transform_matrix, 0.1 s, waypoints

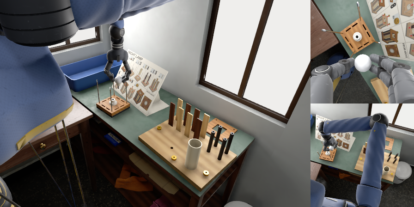R 659 108 1003, -1 1 -100, 73 -69 -2, 35, tips 0 -29 176, 15 28 178, -15 29 178. Camera -178 -670 1611, 70 44 -56, 56 -83 5
matrix: 0.686 0.728 -0.015 0.659 0.728 -0.686 0.011 0.108 -0.002 -0.018 -1.000 1.003; gripper: 0.035; thumb: 0.000 -0.029 0.176; index: 0.015 0.028 0.178; middle: -0.015 0.029 0.178

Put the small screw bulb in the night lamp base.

matrix: 0.596 0.803 -0.015 0.669 0.803 -0.596 0.016 0.160 0.004 -0.021 -1.000 0.990; gripper: 0.021; thumb: 0.000 -0.018 0.173; index: 0.015 0.019 0.176; middle: -0.015 0.020 0.176
